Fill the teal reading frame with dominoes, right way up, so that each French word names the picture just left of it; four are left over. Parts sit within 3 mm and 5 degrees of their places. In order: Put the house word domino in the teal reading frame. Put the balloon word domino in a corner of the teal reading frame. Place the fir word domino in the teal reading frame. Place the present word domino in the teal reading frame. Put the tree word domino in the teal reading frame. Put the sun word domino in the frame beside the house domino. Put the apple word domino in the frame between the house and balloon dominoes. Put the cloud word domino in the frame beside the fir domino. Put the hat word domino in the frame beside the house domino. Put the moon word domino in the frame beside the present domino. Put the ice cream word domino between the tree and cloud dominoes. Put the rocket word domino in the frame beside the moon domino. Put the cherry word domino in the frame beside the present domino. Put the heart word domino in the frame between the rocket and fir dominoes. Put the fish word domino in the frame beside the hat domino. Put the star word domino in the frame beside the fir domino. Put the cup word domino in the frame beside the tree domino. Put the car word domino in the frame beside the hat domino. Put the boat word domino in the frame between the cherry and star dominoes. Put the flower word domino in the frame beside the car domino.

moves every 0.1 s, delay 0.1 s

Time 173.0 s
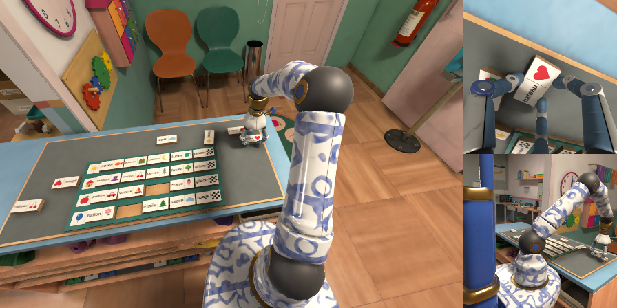C552 R524658394500600500506500400046t500464647i522517645m478517644e541555325

R488481492
R476483484500499500500
R464487476500498500500
R455492469500498500500
R451497466499498500500
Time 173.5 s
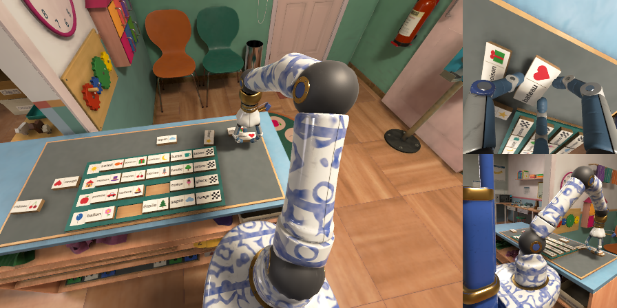C552 R512650386500600501507501400046t500464647i522518645m478517644e536548317

R448499465499498500500
R448500465499498500500
R448499464500498500500
R449499465500498501500
R449500465499498501500
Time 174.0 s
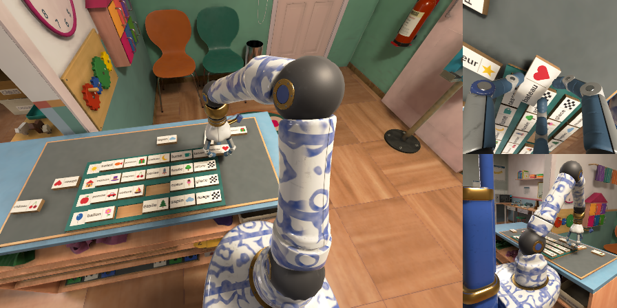C552 R484649368500600501511501401046t500464647i522518644m478517644e525544311

R448500465499498500500
R448500465500498500500
R448500464500498501500
R449502465499498501500
R449505466499498500500
